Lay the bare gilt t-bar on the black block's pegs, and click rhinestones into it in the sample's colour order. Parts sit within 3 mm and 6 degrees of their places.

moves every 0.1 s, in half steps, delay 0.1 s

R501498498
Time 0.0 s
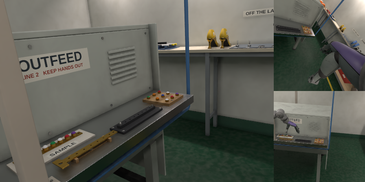C516 R573506348500600500497500600093t515490622i521603619m504605623r487605619l472601598e564461300

B502497503
B506489512
B512478525
B519467537
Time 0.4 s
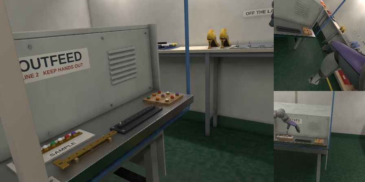C516 R570505353500600500494500600093t515490622i521603619m504605623r487605619l472601598e564461305

B524458547
B529451555
B532446561
B534444563
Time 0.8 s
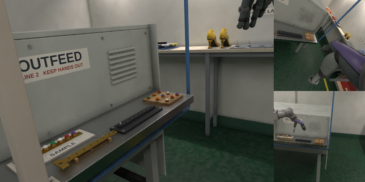C516 R564505372500600500481500598093t515490622i521603619m504605623r487605619l472601598e564461320

B533445563
B532447561
B529452555
R497498497 B525458548
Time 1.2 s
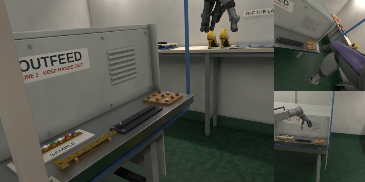C516 R550506397500600500463500593093t515490622i521603619m504605623r487605619l472601598e559461346

B520466539
B513476527
B507487515
B502493507
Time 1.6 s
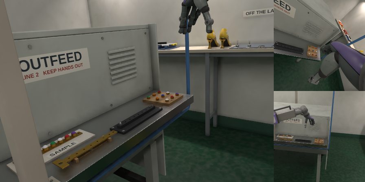C516 R540506410500600500454500589093t515490622i521603619m504605623r487605619l472601598e553461362

B500488511
B501475523
B503462535
B504451545
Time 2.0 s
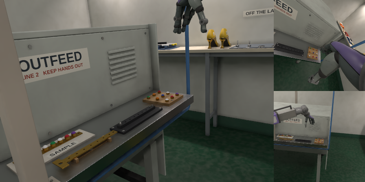C516 R536505413500600500450500586093t515490622i521603619m504605623r487605619l472601598e553461365

B505444552
B506439558
B507435562
B506436561
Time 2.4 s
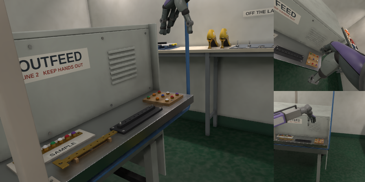C516 R527506424500600500437500577093t515490622i521603619m504605623r487605619l472601598e550461378

B506438559
B505443555
B504451547
B503460538
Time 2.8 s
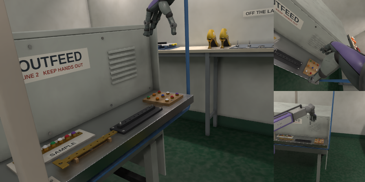C516 R515506433500600500424500566093t515490622i521603619m504605623r487605619l472601598e545461392

B502472526
B501485514
hold
hold
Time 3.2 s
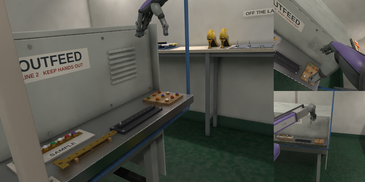C516 R510506436500600500420500560093t515490622i521603619m504605623r487605619l472601598e542461399

hold
hold
hold
Ri499500500m500494501r500499500
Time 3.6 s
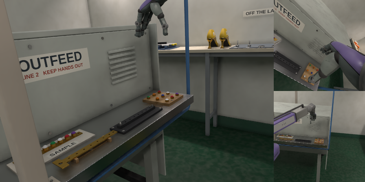C516 R510506436500600500420500560093t515490622i521603619m504605623r487605619l472601598e542461399

R501498498i497500500m500474499r500482503l500494503
Ri495500500m501447484r501452496l501474507
Rm502443468r502438475l507445495
Rm502461467r503450462l509442475
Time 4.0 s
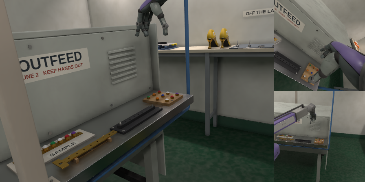C516 R510506436500600500420500560073t515490622i517603619m505553609r488558615l474572605e542461399

Ri499500500r503474464l507461467
Rm501495491r501492484l503486478
Rr501498496l503496490
R501500498t500502500i500499500r500499495l502499496
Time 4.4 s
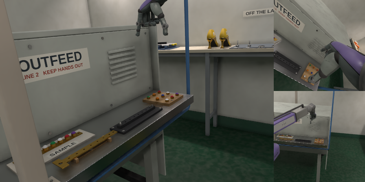C516 R510506436500600500420500560065t515490622i516603619m506537588r491533583l480534574e542461399

R498502493t500505500i499496501
R491508487t500508500i499493502r500499496
R484516477t500510500i500491503
R476524467t500511500
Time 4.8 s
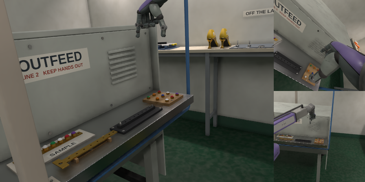C516 R508507434500600500420500560055t515497622i515598620m506536587r491532579l482533571e541462397

R467536454t500511500i500493502
R458544443t500511500i500492501
R450550432t500509500i500490501
R447556428t500506500i500490501
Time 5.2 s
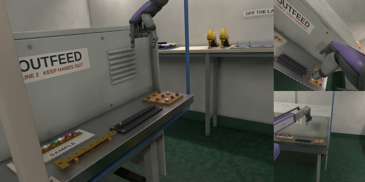C516 R499517422500600500420500561034t515511622i516586623m506536587r491532579l482533571e534471385

R444558425t500505500i500490501
R444558425t500504500
R446556425t500504500i500498500
R446558425t500499500i500503500
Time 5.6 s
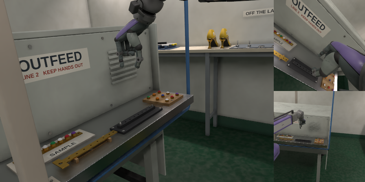C516 R487529406500600500420500561024t515517622i516577623m507536587r491532579l482533571e525481371

R444558425t500500499i499500500
R444558425500502500500t500501500i500502500
R445558427t500503500i500502500
R445558427
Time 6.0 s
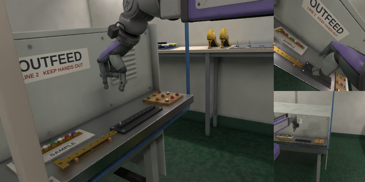C516 R475542390501600500421500561024t515518622i515579623m507536587r491532579l482533571e516492357

R447558428499500502500
R450556432
R458550443i500502500
R464544451t500509498i500494500m500499498r500499498l501500499
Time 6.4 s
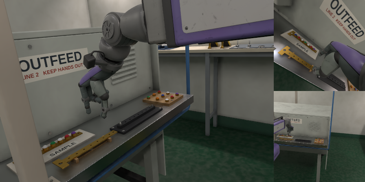C516 R465554376500600500421500561024t515520622i515580623m507536587r491532579l482533571e507501345

R471536461t499500500i500503500m500500499r500500499l501500500
R479530471t500499500i500501499
R488520482t500496501i500501500l500500501
R493512488i499497500m500500501
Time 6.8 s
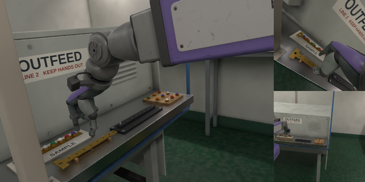C516 R460561370500600500421500561022t515521622i515581623m507536586r491532579l482532570e504506340

Rt500502500i500495500
Rt502518496i502481498m500499498r500499497l501500498
Rt500499500i500503500m499500500r500500499l500500501
Ri499505500l500500501
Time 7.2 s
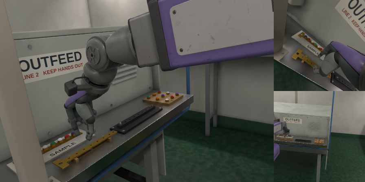C516 R459562369500600500421500561008t516529621i516568623m507536586r491531577l482532569e503508339

Rt499494501i499503500m500501501
Rt500496501i500499500
Rt500498500
hold
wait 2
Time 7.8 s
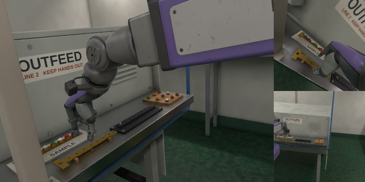C516 R459562369500600500421500561021t515520622i515575623m506537587r491532578l481532570e503508339

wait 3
R502502501t500502500i499499500
R504510501i499495500
R504520501t500505500i500494500
R504528501
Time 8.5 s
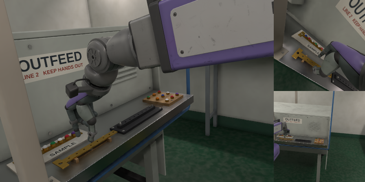C516 R459564369500600500421500561016t515522622i515571623m506537587r491532578l481532570e503509339

R506532502t500504500
R505530504t500503499i500495499m500499499r500499499l501500499
R503520503t500502500i500499500m500499500r500499500l501501501
R502514501t500500501i500498500
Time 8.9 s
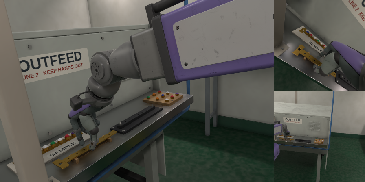C516 R460570369500600500421500561009t515526621i515566623m506536586r491531578l482532570e504514340

R501508498t500503501i500498500
R500504500t500505500i501496499m500501500
R502500501t500506499i501495499r500500499
Rt500506500i500499500
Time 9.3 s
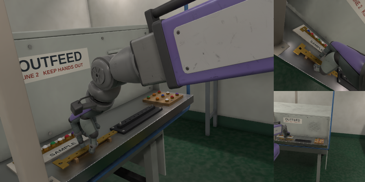C516 R460572369500600500421500561004t515531622i516563622m506536587r491531579l482532571e503516340

Ri500502501
Rt500502499i500503500l501500500
Rt500503498i500498499m500498496r500499496l501499497
Rt500504498i500498500l501499496
